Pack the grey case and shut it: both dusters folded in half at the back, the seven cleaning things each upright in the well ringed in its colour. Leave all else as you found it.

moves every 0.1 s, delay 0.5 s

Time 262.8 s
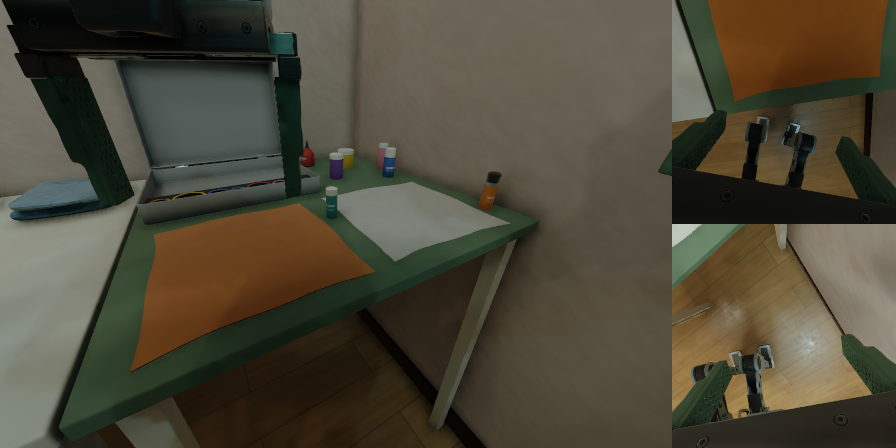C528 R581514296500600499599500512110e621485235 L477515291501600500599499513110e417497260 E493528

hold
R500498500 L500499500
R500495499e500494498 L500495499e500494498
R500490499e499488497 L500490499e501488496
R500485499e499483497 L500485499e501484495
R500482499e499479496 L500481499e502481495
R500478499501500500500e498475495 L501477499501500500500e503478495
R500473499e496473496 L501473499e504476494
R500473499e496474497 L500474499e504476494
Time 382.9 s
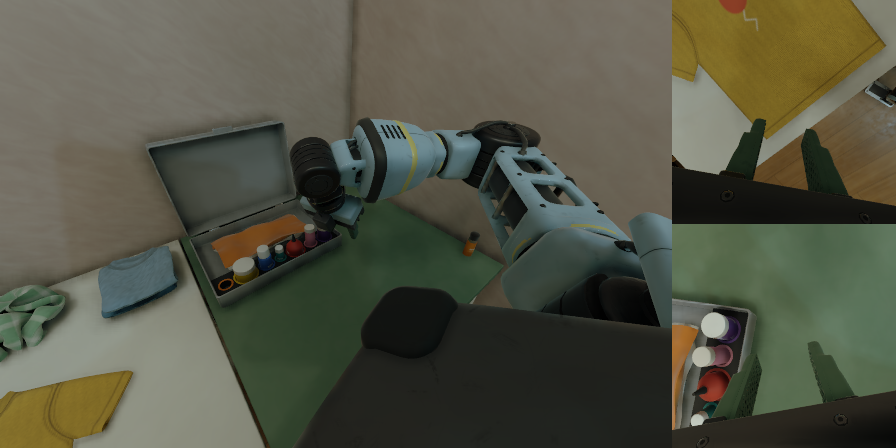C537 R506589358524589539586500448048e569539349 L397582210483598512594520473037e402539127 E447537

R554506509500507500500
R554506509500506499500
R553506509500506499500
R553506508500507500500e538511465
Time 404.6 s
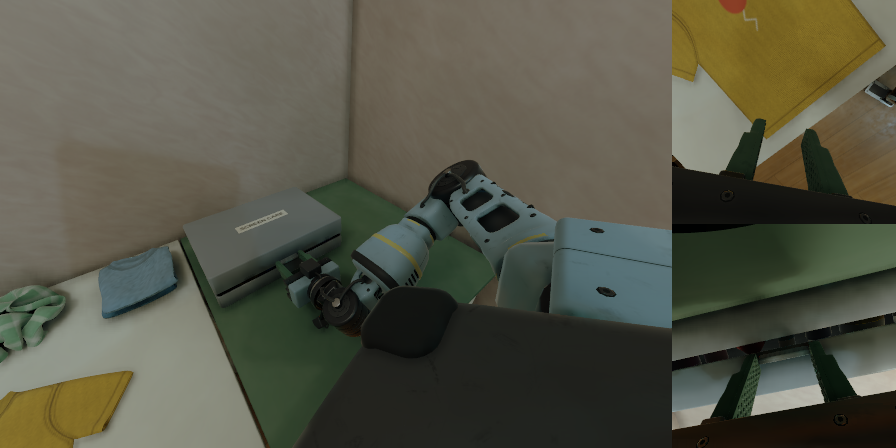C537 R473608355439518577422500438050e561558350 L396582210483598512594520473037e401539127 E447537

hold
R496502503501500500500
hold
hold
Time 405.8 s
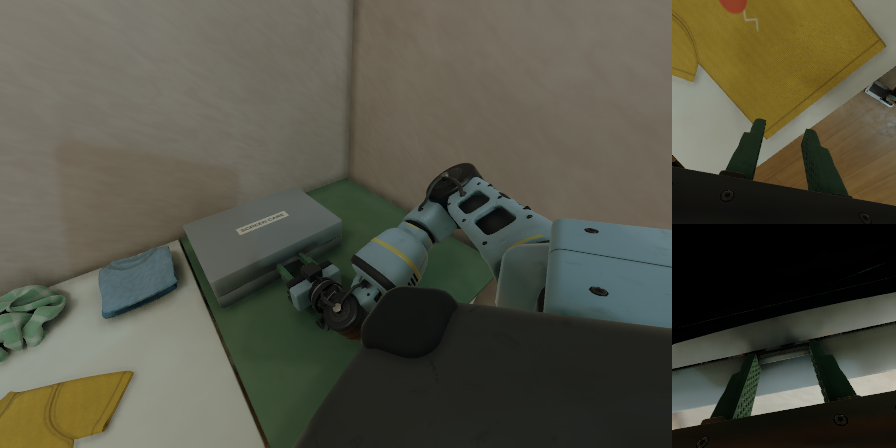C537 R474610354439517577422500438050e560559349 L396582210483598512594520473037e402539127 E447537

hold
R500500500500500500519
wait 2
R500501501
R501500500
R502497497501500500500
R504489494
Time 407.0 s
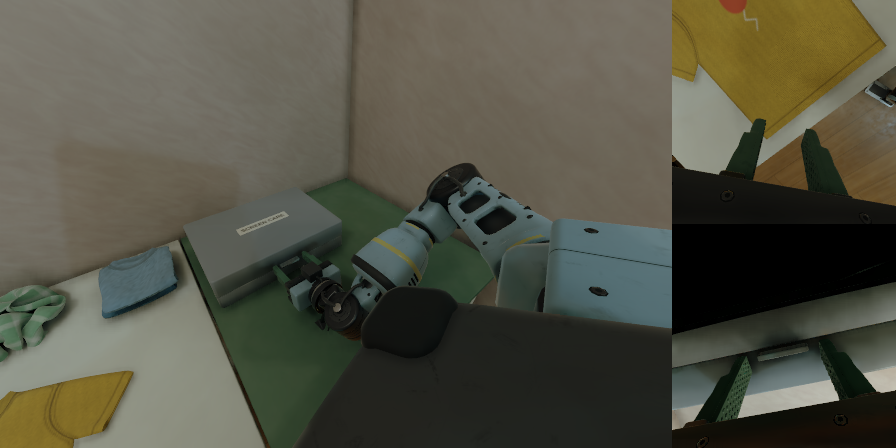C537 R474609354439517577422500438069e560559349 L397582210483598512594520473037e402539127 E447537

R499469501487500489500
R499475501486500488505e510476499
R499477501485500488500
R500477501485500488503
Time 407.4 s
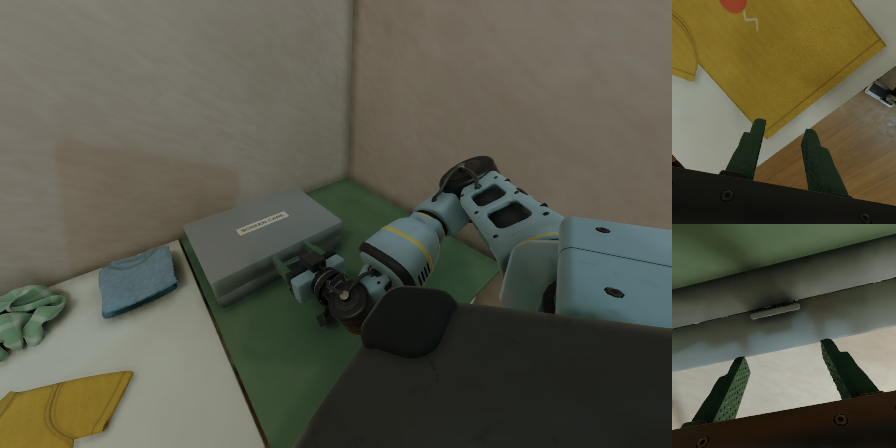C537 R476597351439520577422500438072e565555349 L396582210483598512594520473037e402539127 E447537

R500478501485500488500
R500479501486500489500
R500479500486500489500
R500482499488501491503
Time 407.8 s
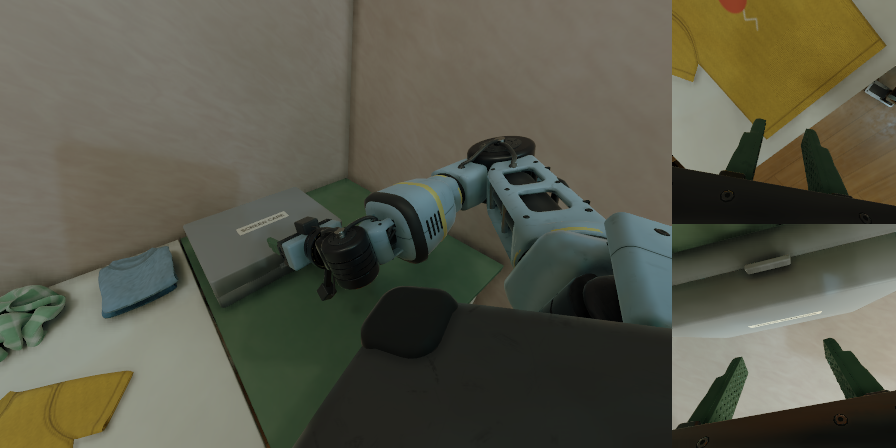C537 R476584352444544570422501438077e572545348 L397582210483598512594520473037e402539127 E447537

R500488499492501494500
R500493500496500496500
R500497500498500498500
hold
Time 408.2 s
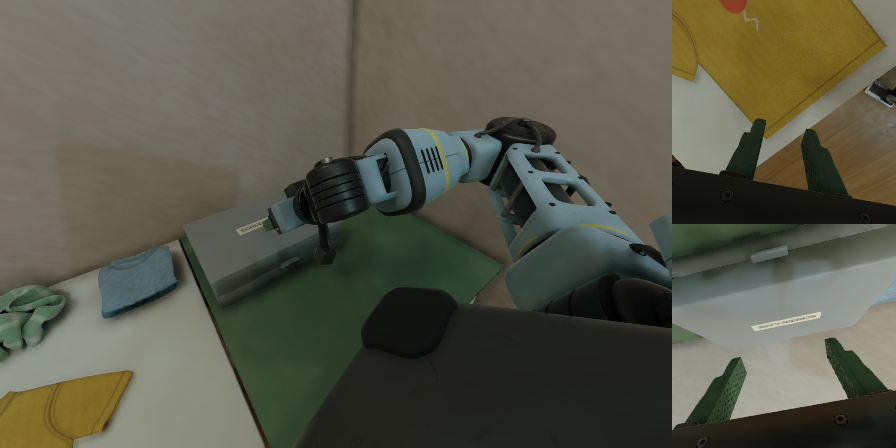C537 R475574352453566558422500437080e573537348 L397582210483598512594520473037e402539127 E447537

hold
hold
hold
hold
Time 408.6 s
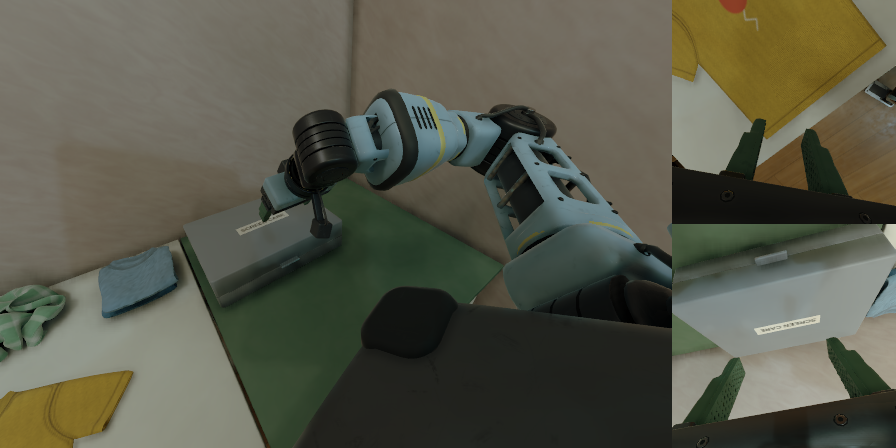C537 R475569352459576551422500438083e570533348 L397582210483598512594520473037e402539127 E447537

hold
hold
hold
hold
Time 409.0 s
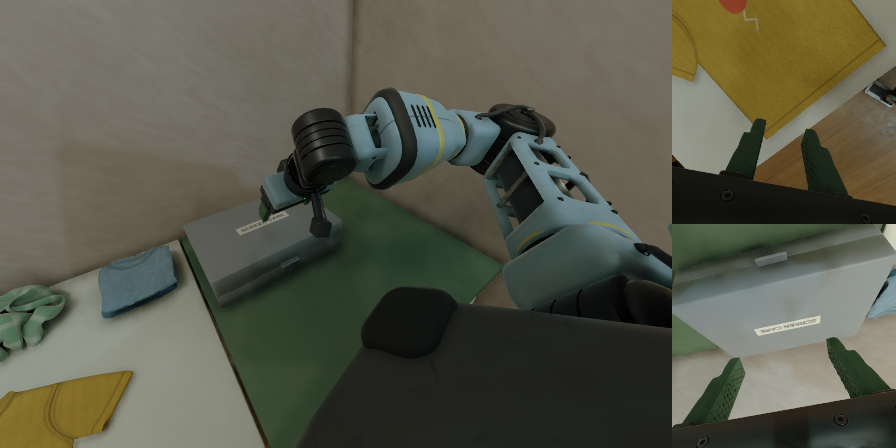C537 R475569352460576551422500438083e570533348 L397582210483598512594520473037e402539127 E447537

hold
hold
hold
hold
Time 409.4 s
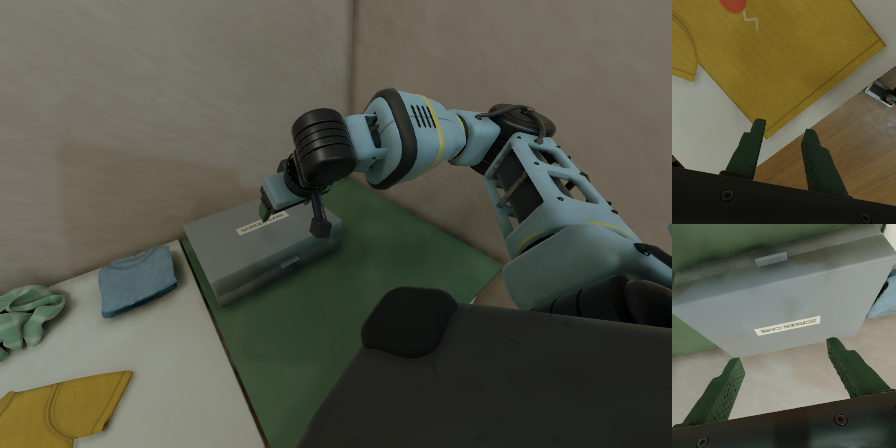C537 R475569352460576551422500438083e570533348 L397582210483598512594520473037e402539127 E447537

done
